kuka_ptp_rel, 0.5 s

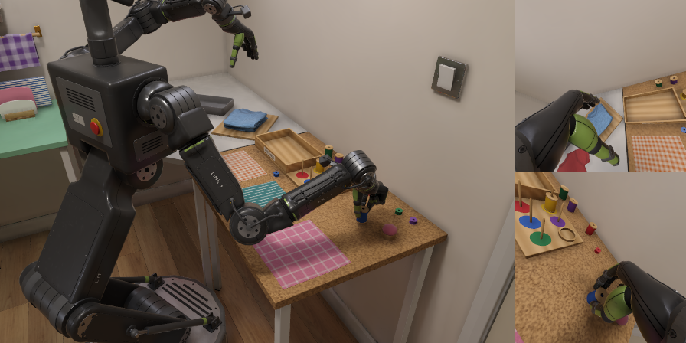R joints -1 38 43 92 51 -84 -30, 371 -578 48, -1 0 -100, 100 -2 -1, 22, tips 16 27 124, 24 62 125, 7 65 125, -10 40 62, -21 40 56. L joints 111 7 -80 89 73 -98 79, 480 -63 366, 0 0 -100, -100 0 0, 96, tips 15 12 123, 21 -106 124, 4 -106 125, -13 -107 122, -28 -104 102. Torso joints 399. Base. Camera -513 -910 731, 66 53 -52, 62 -78 -1

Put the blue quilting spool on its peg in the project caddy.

R: PTP_REL {A1 4.48, A2 0.97, A3 -4.12, A4 11.01, A5 -1.95, A6 -8.44, A7 11.58}
R: GRIP(6.9)
R: SET_index({index_x 0.0, index_y -0.9, index_z 0.1})
R: SET_ring({ring_x 0.1, ring_y 0.9, ring_z -2.9})
R: SET_little({little_x -0.2, little_y -0.4, little_z -2.8})
